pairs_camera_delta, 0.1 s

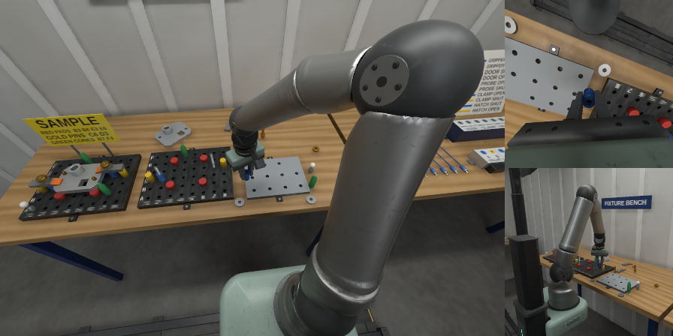R -20 21 691, 0 63 78, -85 42 -33, 21. Base. Camera 666, 0 -63 -78

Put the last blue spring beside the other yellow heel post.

position x=-43 y=-38 z=+9 rotation rx=+0.0 ry=-3.8 rz=-4.7 grip=-21
